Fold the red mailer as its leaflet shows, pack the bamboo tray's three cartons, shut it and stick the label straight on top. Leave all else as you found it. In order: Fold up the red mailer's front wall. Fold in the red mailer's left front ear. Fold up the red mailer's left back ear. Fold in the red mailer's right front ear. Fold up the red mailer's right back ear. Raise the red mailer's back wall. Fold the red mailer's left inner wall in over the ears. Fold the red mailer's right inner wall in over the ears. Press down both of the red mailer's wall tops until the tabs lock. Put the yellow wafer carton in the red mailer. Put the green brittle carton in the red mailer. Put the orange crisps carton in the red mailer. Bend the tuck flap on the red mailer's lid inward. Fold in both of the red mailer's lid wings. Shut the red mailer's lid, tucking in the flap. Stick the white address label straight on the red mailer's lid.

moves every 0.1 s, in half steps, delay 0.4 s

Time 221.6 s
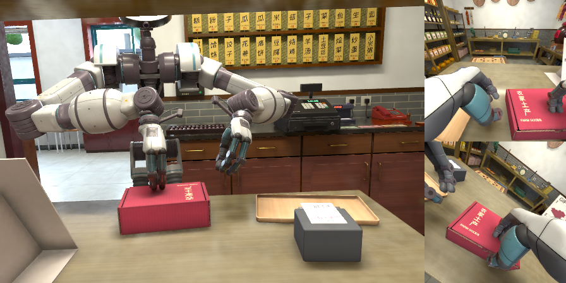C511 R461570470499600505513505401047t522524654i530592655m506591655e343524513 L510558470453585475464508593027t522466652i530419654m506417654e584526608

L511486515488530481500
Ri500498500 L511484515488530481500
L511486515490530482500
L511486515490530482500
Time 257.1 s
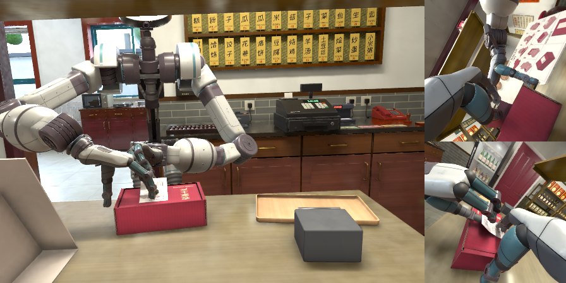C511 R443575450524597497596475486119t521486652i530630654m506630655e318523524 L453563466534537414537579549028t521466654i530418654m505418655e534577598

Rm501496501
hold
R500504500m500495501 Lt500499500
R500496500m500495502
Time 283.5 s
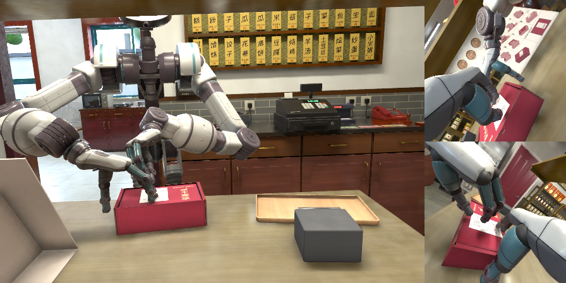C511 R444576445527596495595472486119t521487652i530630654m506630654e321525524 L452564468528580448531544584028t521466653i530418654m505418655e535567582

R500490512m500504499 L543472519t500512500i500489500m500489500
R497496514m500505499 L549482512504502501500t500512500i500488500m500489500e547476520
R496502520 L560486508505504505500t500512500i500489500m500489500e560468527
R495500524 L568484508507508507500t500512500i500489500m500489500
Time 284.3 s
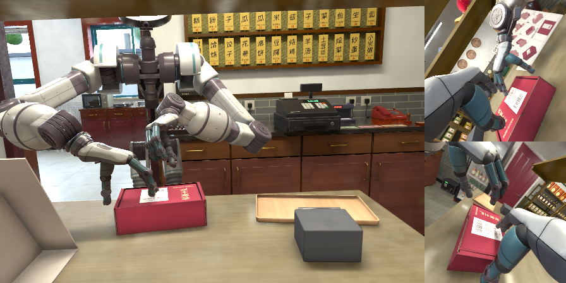C511 R443572449524597496596475485119t521487652i530630654m505629655e319522523 L468553475525582449532543584070t521487653i530397655m505397655e549561587

R498510520 L603492513516520522500t500511499i500490500m500489499
R499516506 L612492513518522522500t500510499i500490499m500490500
R500522500 L610496512518522522500t500507499m500493500
R500522500 L604496509518522524500m500496500
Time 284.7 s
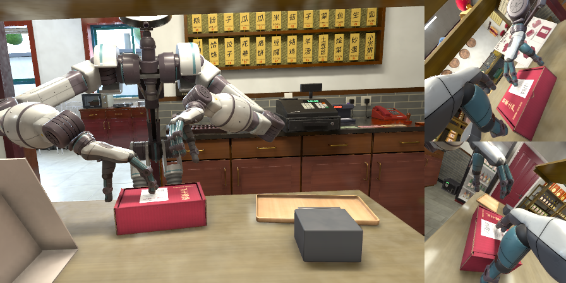C511 R442573457524597496596475485119t521487652i530630654m505630655e314522526 L485551478512588454537539584099t521501653i530383655m506382655e566550598

R500518500 L582498507514518519500
Rm501500500 L556498503509510514500
R500504500 L529502500505504507500
R500488500 L513504498
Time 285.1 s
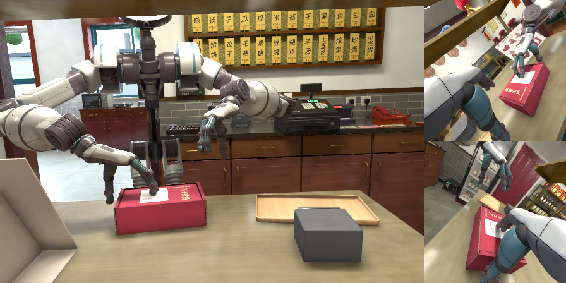C511 R442576458525597496596475486119t521487652i530630654m505630655e313523528 L506549481493593464545535582119t521513652i530371654m506371655e584531613

R498482518m501498501
R493482542m500499500 L500500500
R490494549e470486514
R492506537
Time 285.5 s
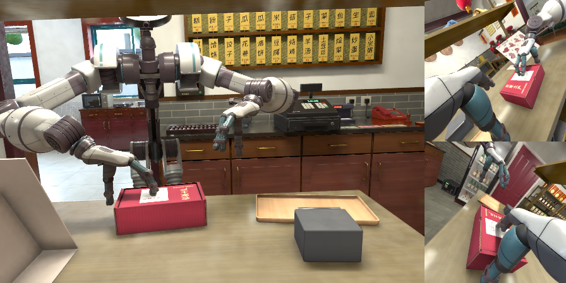C511 R442576459526597496595474485119t521487652i530630654m506632654e313524528 L516549482483594470547535581119t521514652i530371654m506370655e589522620

R496516520
R501528506
R502520498
R500514500
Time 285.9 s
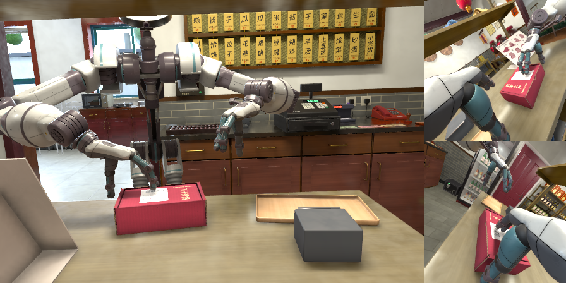C511 R441573466524597496596475485119t521487652i530630654m506630654e309521530 L516549482483594470547534581119t521514652i530371654m506370655e589522620

R500504500m499499501
R500492500
R508484500
R518480502
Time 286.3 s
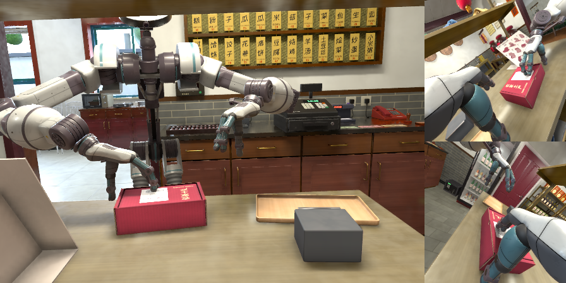C511 R441576467525597496596474486119t521487652i530630654m506631654e307522531 L516549482483594470547534581119t521514652i530371654m506370655e589521620

R524490505
R522502504
R514516503
R506522501
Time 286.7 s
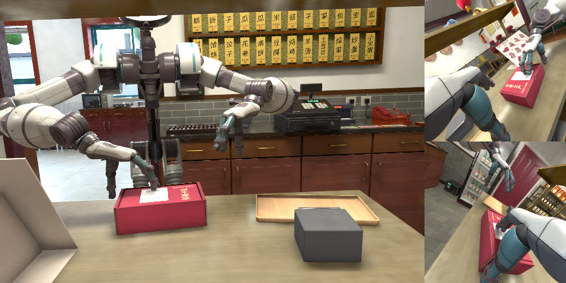C511 R441574467525597496596475486119t521487652i530630654m506630655e308522531 L516549482483594470547534581119t521514652i530371654m506370655e589522620

R500520500
R498514500
R500508500m500499500
R500498498e501488494
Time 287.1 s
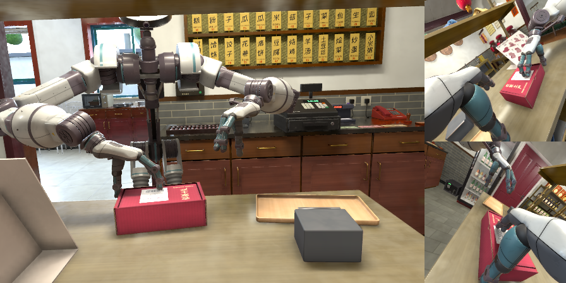C511 R445575468524597497596476486119t521487652i530630654m505630655e310523529 L516549482483594470547534581119t521514652i530371654m506370655e589522620

R502488488
R503478474
R505480476
hold
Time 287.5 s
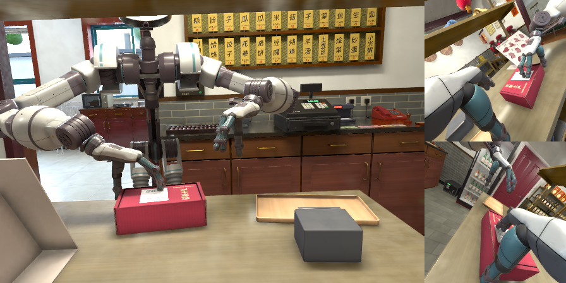C511 R445576468526597496596474486119t521487652i530630654m505632654e310524530 L516549482483594470547534581119t521514652i530371654m506370655e589522620

hold
hold
R498500500
hold
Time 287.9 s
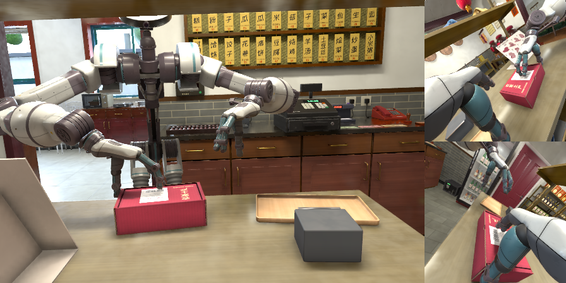C511 R446573464524597497596475486119t521487652i530630654m506630654e312522528 L516549482483594470547534581119t521514652i530371654m506370655e589521620

hold
L500500502
hold
L500500502
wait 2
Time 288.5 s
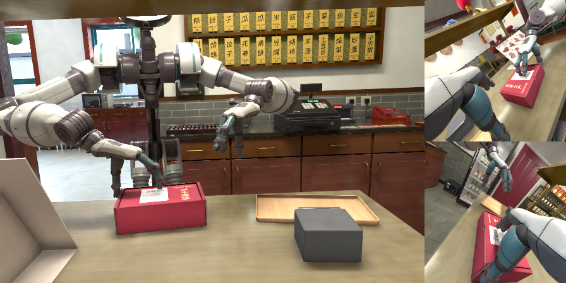C511 R446573464524597497596475486119t521487652i530630654m506630654e312521527 L516549482483594470547534581119t521514652i530371654m506370655e589521620

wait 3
R504504480
R506510462
R506518469
R505524487
R500520498
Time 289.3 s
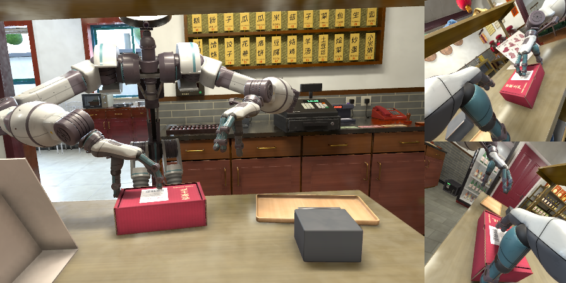C511 R446573464524597497596475486119t521487652i530630654m506630654e312521527 L516549483483594470547534581119t521514652i530371654m506370655e589521620

R498514502
R500508502m500498501
R500500500
R498488500m501496502
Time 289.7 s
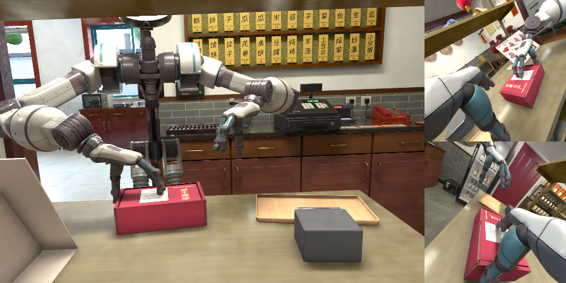C511 R447576459525597497596475486119t521486652i530630654m506631654e316524526 L516549482483594470547534581119t521514652i530371654m506370655e589521620

R490476498
R468478496m500498501e479480504
R447492491m500501500e469484514
R449504491m500501499
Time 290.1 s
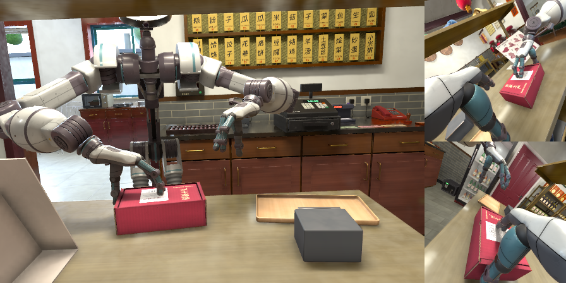C511 R447576459526597496595474486119t521486652i530630654m505632654e316524527 L516549483483594470547534581119t521514652i530371654m506370655e589521620

R463506492
R484518499
R496524499
R502520500
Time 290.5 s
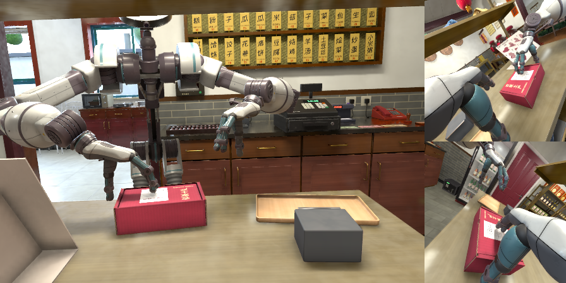C511 R441573458524597496596475486119t521486652i530630654m506629655e312521528 L516549483483594470547534581119t521514652i530371654m506370655e589521620

R500516500
hold
R500506500m499499501
R502490502m499498502
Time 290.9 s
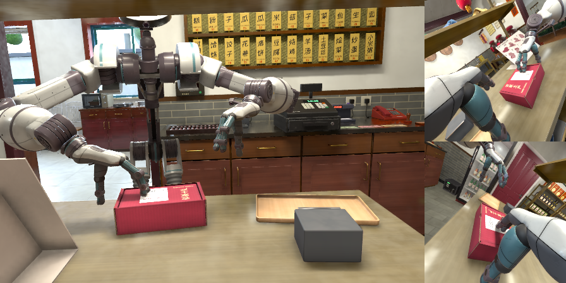C511 R436576457525597497596475486119t521487652i530630654m506631654e310522530 L516549483483594470547534581119t521514652i530371654m506370655e589521620

R500476510m500497502
R494480538m500498501
R490496559e463484519
R492512547m500500499
